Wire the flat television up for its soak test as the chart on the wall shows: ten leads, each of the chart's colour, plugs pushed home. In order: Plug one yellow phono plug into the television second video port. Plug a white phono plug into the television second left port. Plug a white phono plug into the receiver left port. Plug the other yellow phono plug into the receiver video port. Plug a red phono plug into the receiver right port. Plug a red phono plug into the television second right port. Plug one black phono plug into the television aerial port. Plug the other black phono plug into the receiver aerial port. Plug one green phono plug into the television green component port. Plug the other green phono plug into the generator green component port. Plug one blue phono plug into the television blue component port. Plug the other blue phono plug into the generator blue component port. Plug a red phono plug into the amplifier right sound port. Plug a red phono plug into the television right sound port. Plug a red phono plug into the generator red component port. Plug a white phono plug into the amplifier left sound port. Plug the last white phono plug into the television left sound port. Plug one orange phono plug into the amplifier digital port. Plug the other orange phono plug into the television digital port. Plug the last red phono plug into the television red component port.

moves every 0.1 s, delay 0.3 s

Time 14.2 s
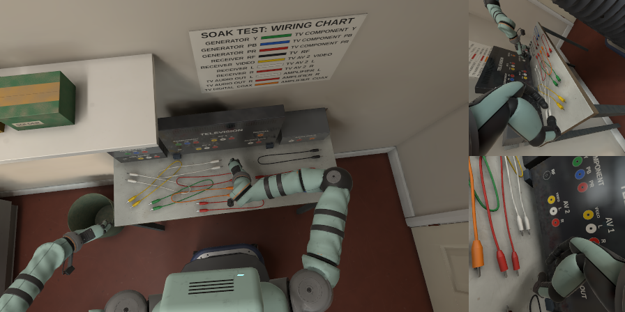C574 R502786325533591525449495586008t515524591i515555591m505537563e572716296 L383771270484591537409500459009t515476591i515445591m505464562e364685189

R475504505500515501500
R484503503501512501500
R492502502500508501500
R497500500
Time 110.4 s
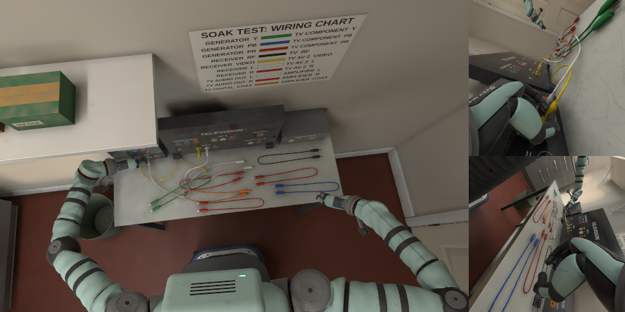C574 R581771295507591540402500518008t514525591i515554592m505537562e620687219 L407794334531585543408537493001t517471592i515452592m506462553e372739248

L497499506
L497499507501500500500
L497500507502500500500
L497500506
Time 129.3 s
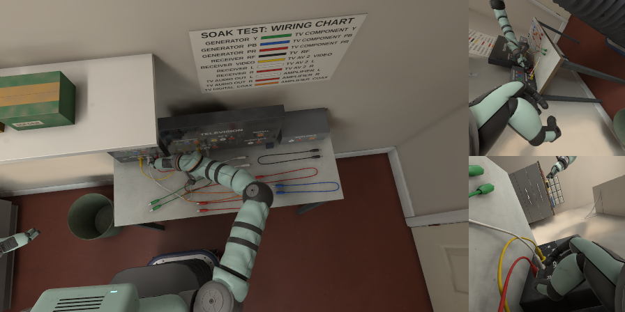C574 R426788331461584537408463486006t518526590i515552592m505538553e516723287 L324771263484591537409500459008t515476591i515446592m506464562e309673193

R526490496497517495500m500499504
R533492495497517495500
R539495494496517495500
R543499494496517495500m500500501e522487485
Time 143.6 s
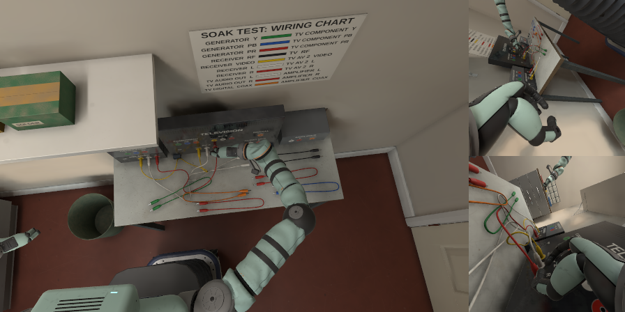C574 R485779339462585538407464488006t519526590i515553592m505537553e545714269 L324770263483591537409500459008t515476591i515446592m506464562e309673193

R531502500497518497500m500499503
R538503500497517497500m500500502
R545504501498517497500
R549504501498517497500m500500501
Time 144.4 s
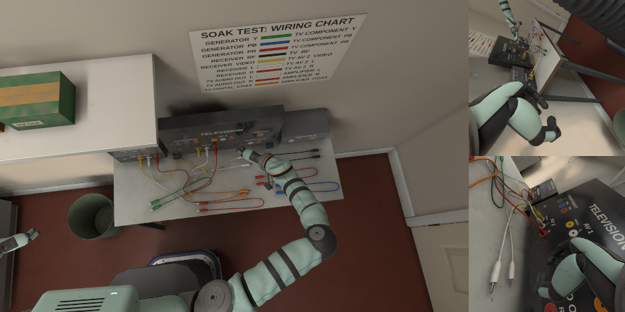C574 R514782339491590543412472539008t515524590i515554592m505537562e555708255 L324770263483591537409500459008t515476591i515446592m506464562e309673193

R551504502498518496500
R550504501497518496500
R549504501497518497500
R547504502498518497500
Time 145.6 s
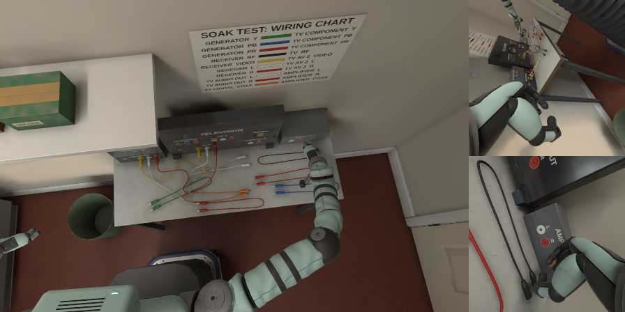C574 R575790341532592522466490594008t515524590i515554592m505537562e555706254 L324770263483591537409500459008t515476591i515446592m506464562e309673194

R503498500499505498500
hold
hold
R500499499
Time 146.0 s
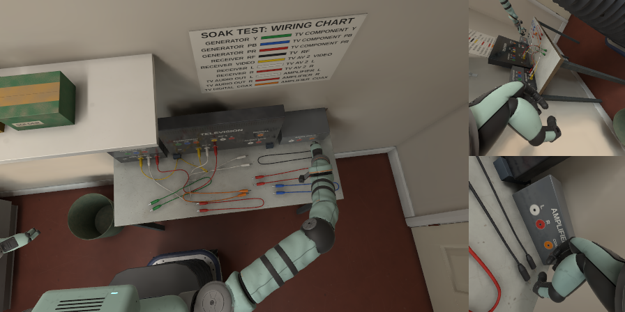C574 R582790341539591513485493599008t515524590i515554592m505537562e552704260 L324770263483591537409500459008t515476591i515446592m506464562e309673193

hold
R500500499
R499507499
R499515498500499500500
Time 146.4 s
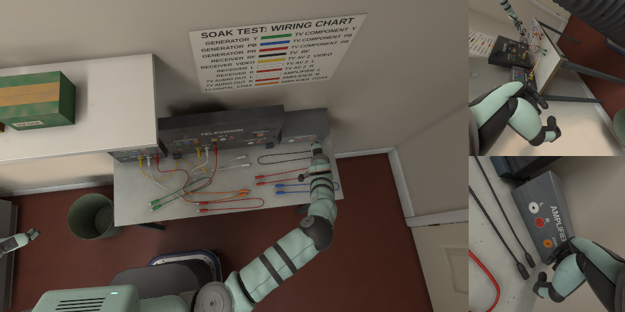C574 R582790341540591512487493599008t515524590i515554592m505537562e551703260 L324770263483591537409500459008t515476591i515446592m506464562e309673193

R500519498
R500519497
R500513493
R502505489
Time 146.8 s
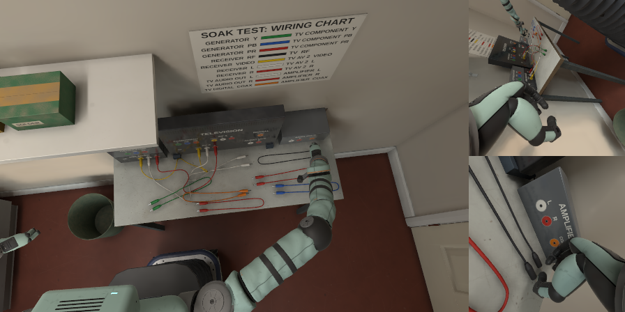C574 R582795341540591512486494599008t515524590i515554592m505537562e551707261 L324770263483591537409500459008t515476591i515446592m506464562e309673193

R501503491
R500505494
hold
hold
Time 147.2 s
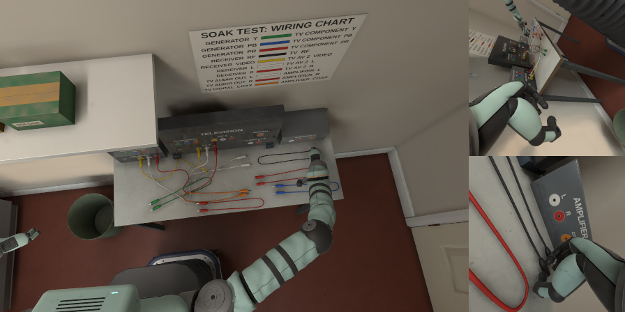C574 R582801338540591512486494599008t515524590i515555592m505537562e553713258 L324770263483591537409500459008t515476591i515446592m506464562e309673193

Rt500502501i500497500
Rt500504501i500495500
hold
Ri501495500
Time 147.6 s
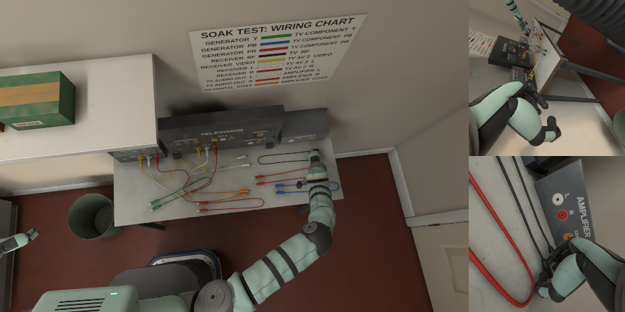C574 R582802337540591512486493599008t514525590i515554592m505537562e554714257 L324770263483591537409500459008t515476591i515446592m506464562e309673194

Ri501495500
Rt501498500i501498499
Rt501502498i501496497m500500498
Rt501506496i501493495m500500497
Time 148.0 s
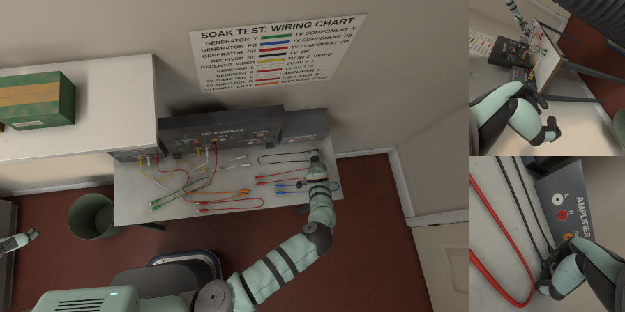C574 R582802337540591512486493599003t514528590i515550592m505537562e554714257 L324770263483591537409500459008t515476591i515446592m506464562e309673194

R500499499
R500491500t501507497i501493497m500500497
R500483500t501506498i501494498m500500497
R500480499t501503499i501497499
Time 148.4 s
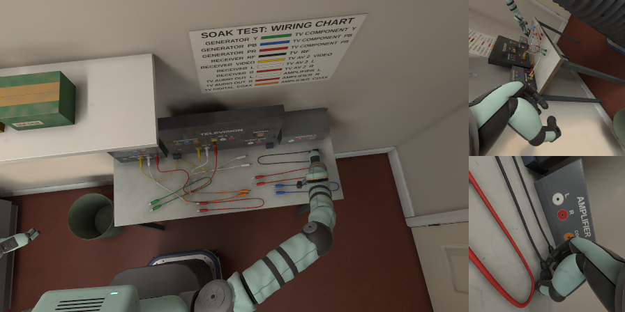C574 R582802337539591512486493599002t514528589i515548590m505537560e554714257 L324770263483591537409500459008t515476591i515446592m506464562e309673194

R499482498i500498499m500500497
R500489498
R500496499m500500498
Ri500496499m500501498
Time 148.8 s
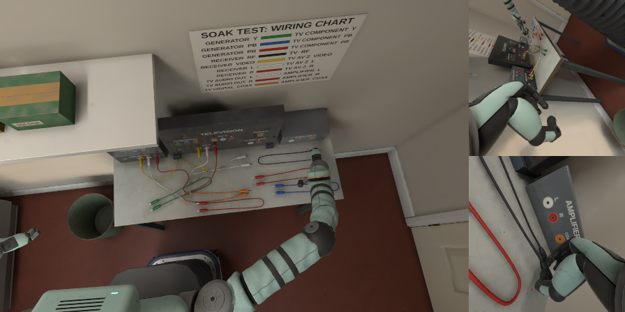C574 R582796337540591512486493599002t514528590i516548591m505537557e554709257 L324770263483591537409500459008t515476591i515446592m506464562e309673193

hold
R500498499
hold
Rt501504498i501496498
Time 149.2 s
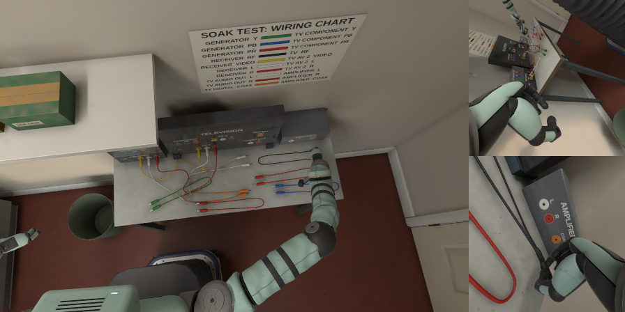C574 R582794337540591512486493599002t515528590i515549591m505537554e554707257 L324770263483591537409500459008t515476591i515446592m506464562e309673194

Rm500500499e502504497
Rt500505498i501495498
hold
Re502504496
hold
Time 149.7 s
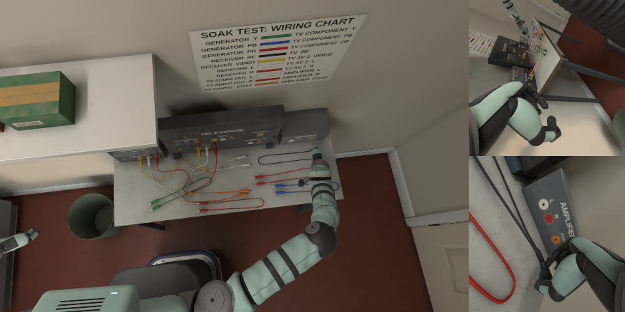C574 R582794337540591512486493599002t515528590i515548591m505538554e554707256 L324770263483591537409500459008t515476591i515446592m506464562e309673194

Re503507496
Re505511494
Re505511493
Re504510493
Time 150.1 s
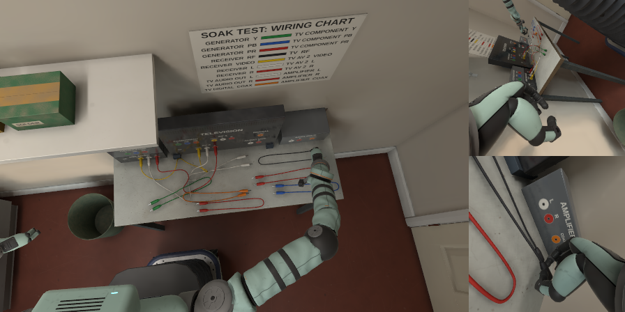C574 R582794337540591512486493599002t514528590i516548592m505538553e556709254 L324770263483591537409500459008t515476591i515446592m506464562e309673193

R499498499501499500500e504510493
Re504512492
Re504514491
Re504517491
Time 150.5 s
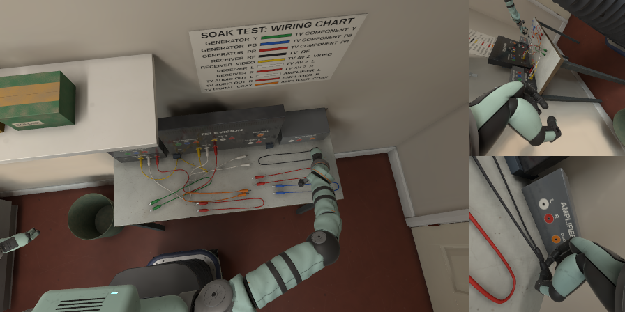C574 R583794337540591512486494599002t514528590i516548592m505538553e557712251 L324770263483591537409500459008t515476591i515446592m506464562e309673193

Re503518490
Re502519491
Re501522490
Re500525491
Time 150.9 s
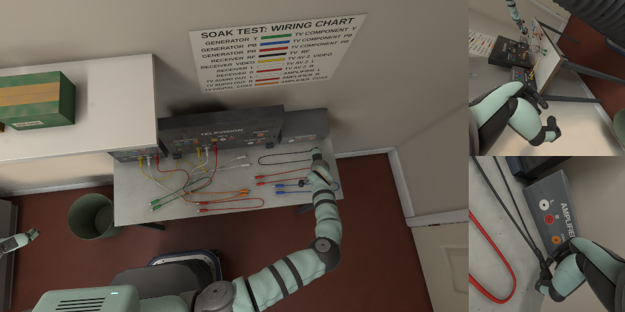C574 R582794337539591512485493599002t514528590i516548592m505538553e559718247 L324770263483591537409500459008t515476591i515446592m506464562e309673194

Re499526492
Re497527492
R499497499t501506498i501494497e495527493
R492493496500497500500t501505499i500496498e499513491
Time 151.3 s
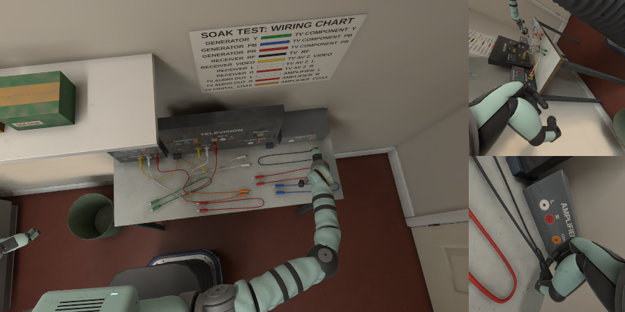C574 R582794337539591512485493599002t514528590i516548592m505538553e560727242 L324770263483591537409500459008t515476591i515446592m506464562e308673194

R483489493500493500500t502506498i501495497e505497490
R478487491500490499500t501506498e507490489
R477486490500489499500t501507497i501494497
R476485491499489500500t501508496i501493496
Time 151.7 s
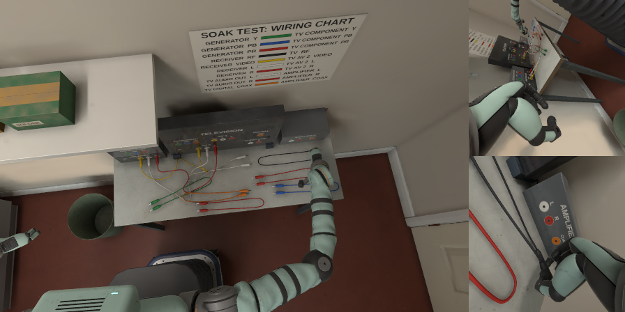C574 R581794336539591513483493598002t514528590i515548592m505538553e559736238 L324770263483591537409500459008t515476591i515446592m506464562e309673194

R476486491499489500500t501509496i501492496
R476486490499490500500t502510495i502491495
R475487490499490500500t501511494i502490494
R475487490499489501500
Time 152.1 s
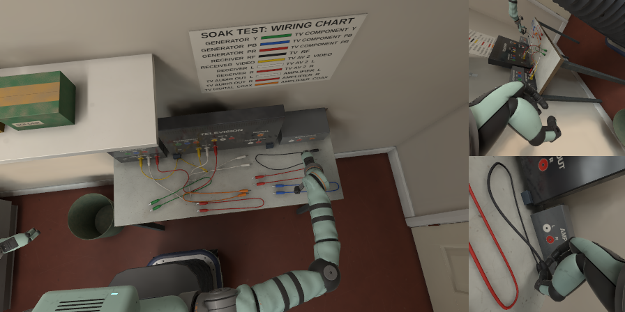C574 R571788333538591518468494594002t515528590i515548592m505538553e562730233 L324770263483591537409500459008t515476591i515446592m506464562e309673194

R476487489499489501500
R476486490499489500500t502510495
R476486490499489500500
R476486490499489500500
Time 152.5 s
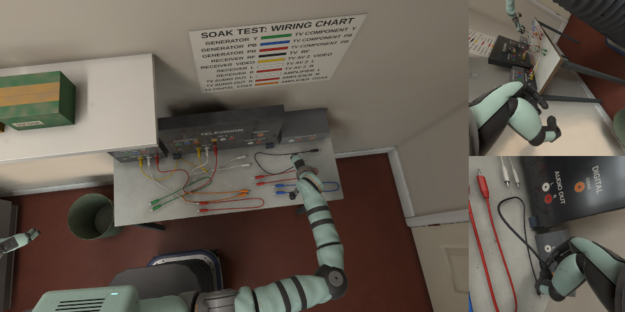C574 R560783329535591523453496588001t514529590i515548592m505538553e564723229 L324770263483591537409500459008t515476591i515446592m506464562e309673194

R476486490499489500500
R476487490499490500500
R476487490499490500500
R476487490499489500500
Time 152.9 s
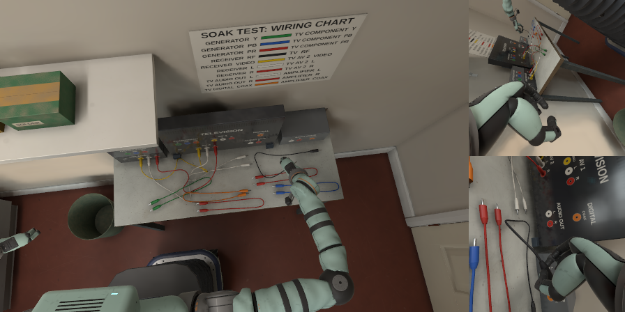C574 R550777325532591528439497579001t515529590i515548592m505538553e565715227 L324770263483591537409500459008t515476591i515446592m506464562e309673194

R476487490499488500500
R475490492499487500500
R472495495499486501500
R465500499499485501500t501509496i502492496
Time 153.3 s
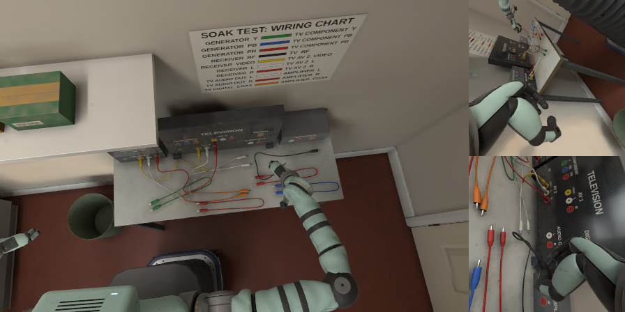C574 R539772321528591531427499568001t515529590i515548591m505538553e565709227 L324770263483591537409500459008t515476591i515446592m506464562e309673194

R458504502499485500500t501508496
R453505503499486500500t501507497i501494497
R451506503499488501500t501508497i500493496
R450506503500490501500t501509496i500492495
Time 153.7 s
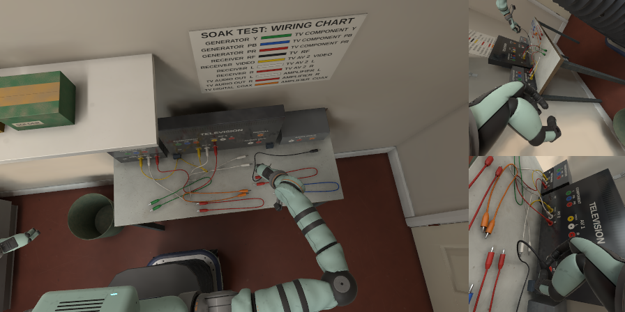C574 R526771320520591535414499551001t515529590i516548592m505538553e565712229 L324770263483591537409500459008t515476591i515446592m506464562e309673194

R450505503500490500500t502510495i501491494
R450504502500490500500i501490494
R450502502500490501500
R450501503500490501500
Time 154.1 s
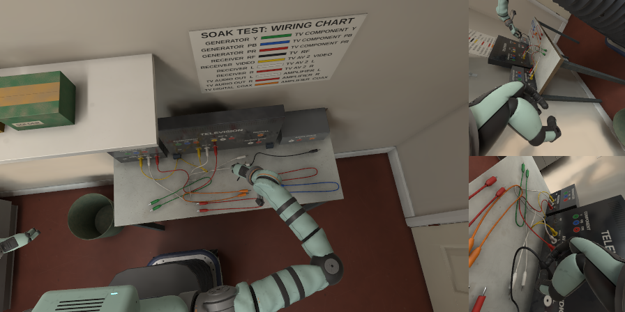C574 R504774322514592537406500534001t514529590i516548592m505538553e561725240 L324770263483591537409500459008t515476591i515446592m506464562e309673194

R450500503500490501500
R450499503499489501500e470520530
R451501503499488500500
R452505503500487501500
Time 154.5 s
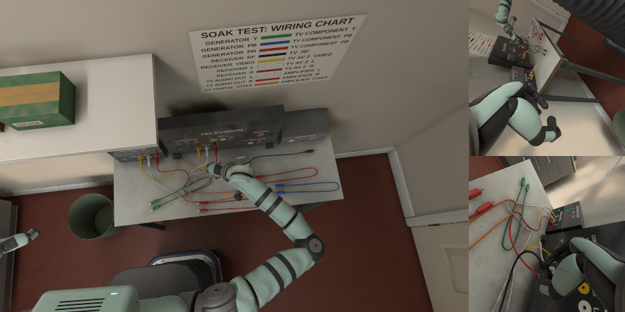C574 R481776324508592539402500519001t515529590i515547591m505538553e552735253 L324770263483591537409500459008t515476591i515446592m506464562e309673194

R456510503500486501500
R466515506500487500500
R477517510500490501500
R489512514500495501500
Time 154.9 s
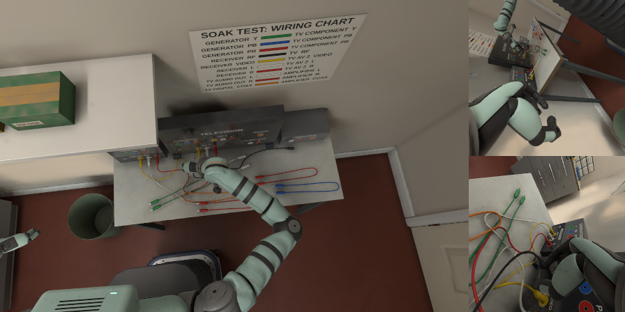C574 R458778326500592538400500501001t515529590i515547591m505538553e538743266 L324771263483591537409500459008t515476591i515446592m506464562e309673194

R497506514
R500501508
R501499502
R501499499501500500500t500507497i501493497
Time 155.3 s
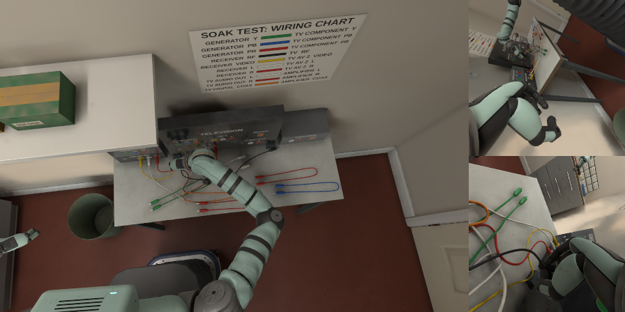C574 R447785330494593537401500486001t515529590i515547591m505538553e527747272 L324771263483591537409500459008t515476591i515446592m506464562e309673193

R501499499t500505498i501496498
hold
R502501501
R503503501
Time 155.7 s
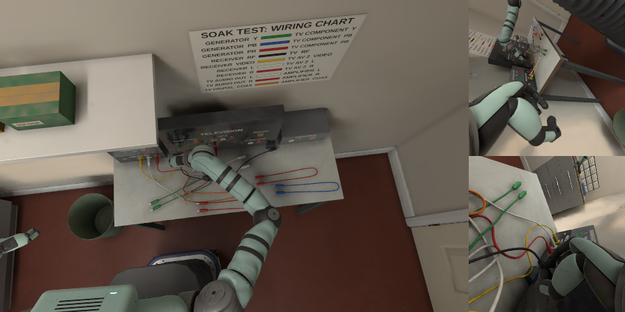C574 R447785333494593538401500486001t515529590i515548592m505538553e525748273 L324771263483591537409500459008t515476591i515446592m506464562e309673193

R502501500
hold
hold
R500498501499500500500
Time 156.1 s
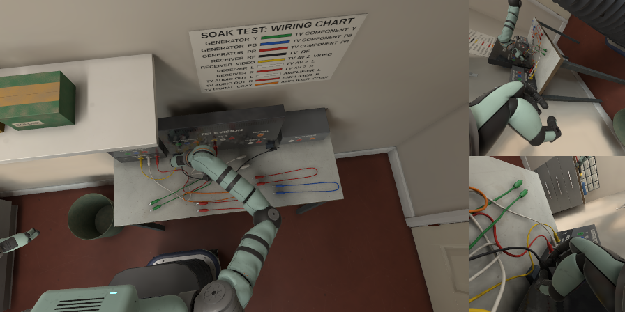C574 R447787333494592538401500486002t515528590i516548592m505538553e525748273 L324771263484591537409500459008t515476591i515446592m506464562e309673193

R500498503
R500499504
R500499503
R500498503500501499500
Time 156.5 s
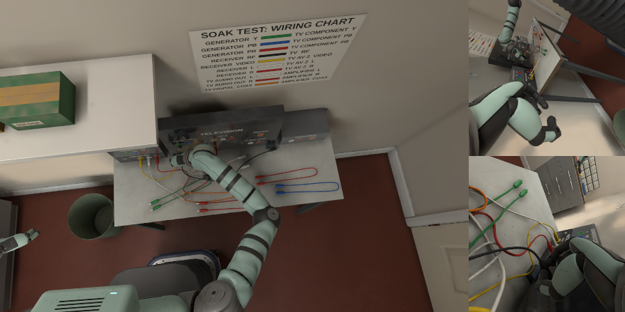C574 R447786334494593537401500486002t515528590i516548592m505538553e525748273 L324771263483591537409500459008t515476591i515446592m506464562e309673193

R500498503
R500498502500500500500
Rt501506497i501494497
Rt500508496i501493496
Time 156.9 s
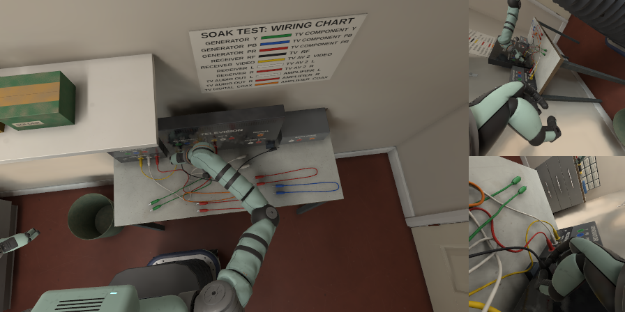C574 R447787336496593537401501486002t515528590i516548592m505538553e523748274 L324770263483591537409500459008t515476591i515446592m506464562e309673193

Rt500509496i501492496
Rt500510495i501491495
R501498497t500511495i501490495
R502497495
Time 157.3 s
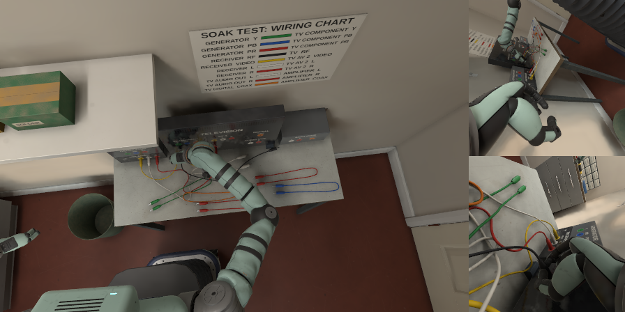C574 R447786336495593537401500486001t516529590i516548591m505538553e523747274 L324771263484591537409500459008t515476591i515446592m506464562e309673194

R502496493t501509496i502492496
R502496493t501505497i501494497
Rt501504498i501495498
hold
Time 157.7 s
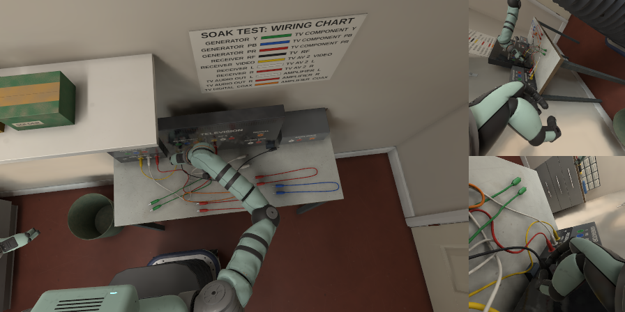C574 R447786335495593537401500486001t514529590i515548592m505538553e524747274 L324771263484591537409500459008t515476591i515446592m506464562e309673194

hold
R500500501
R499501503
R499501504
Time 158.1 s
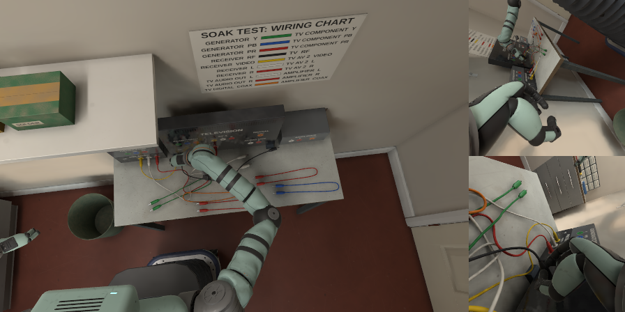C574 R447786333495593537401500486002t515528590i515548592m505538553e525747273 L324770263483591537409500459008t515476591i515446592m506464562e309673193

R500499504
R500498504
R500498504
R500498503t500506498i501495497
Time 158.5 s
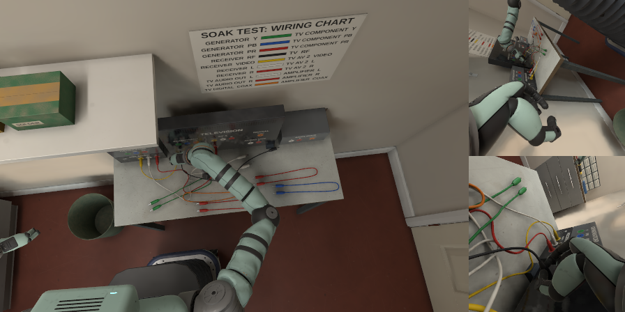C574 R447787335495593536401500486002t515528590i515548592m505538553e524748274 L324771263484591537409500459008t515476591i515446592m506464562e309673193

Rt499507497i501494496
Rt499508496i501493495
Rt500509495i502492495
R501499501500500501500t500513494i502489494
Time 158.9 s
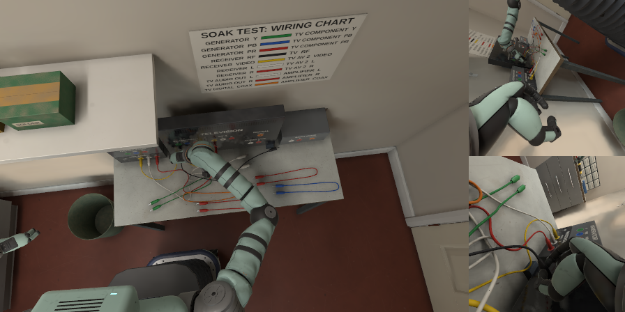C574 R447786336495593537401500486002t516528590i516548592m505538553e523747275 L324770263483591537409500459008t515476591i515446592m506464562e309673193

R502498501t501519489i504483488
R502496502t501521487i503481486
R502496503t501522486
R502497503501499500500i504480485
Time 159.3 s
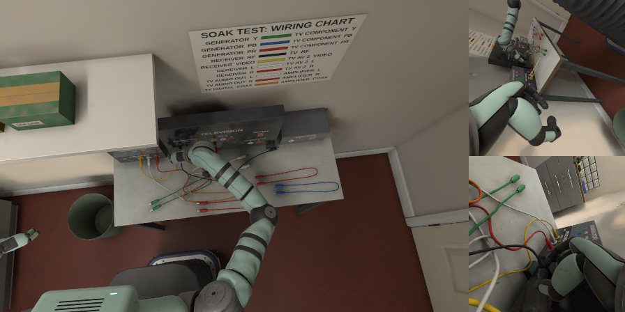C574 R447786336495593536401500486001t516529590i518547591m505538553e523748275 L324771263483591537409500459008t515476591i515446592m506464562e309673194

R501497502
R501497503501499500500
R502497504501499500500
R502497504502499500500
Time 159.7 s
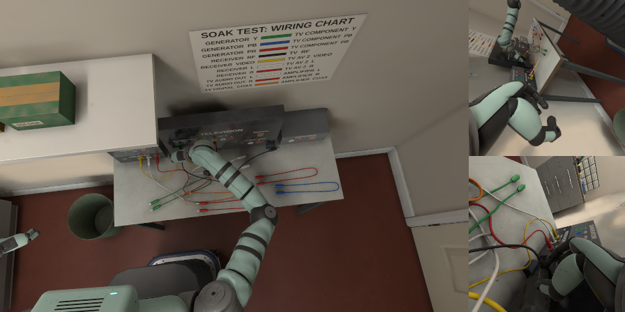C574 R447786337494593537401500485001t515529590i516548592m505538553e523747275 L324771263484591537409500459008t515476591i515446592m506464562e309673193

R501498505
R501498507501499500500
R501497508
R501498508501499501500
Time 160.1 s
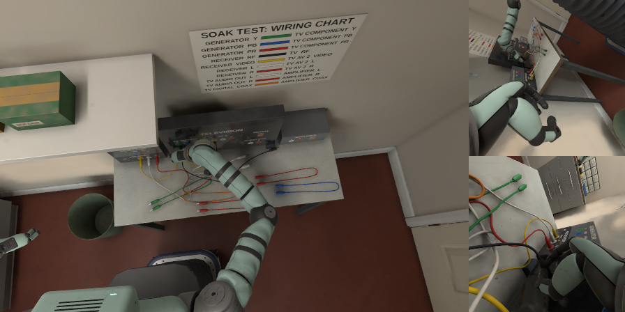C574 R447786338494592538401500483001t516530590i516548592m505538553e522747275 L324770263484591537409500459008t515476591i515446592m506464562e309673194

R502498507
R502498508501499500500
hold
hold
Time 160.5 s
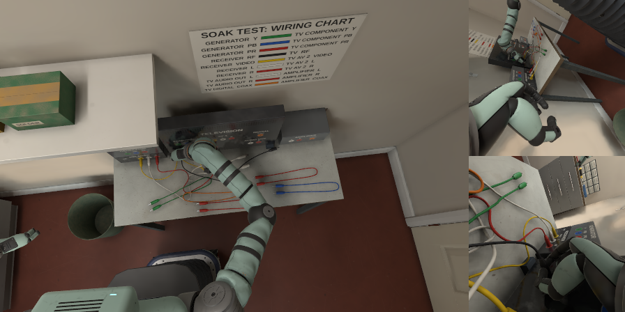C574 R447786339492592539402500481000t517530590i516548592m505538553e521747275 L324771263484591537409500459008t515476591i515446592m506464562e309673194

hold
hold
R502497503t500515492i504483489
R503497501t500505498i501493497
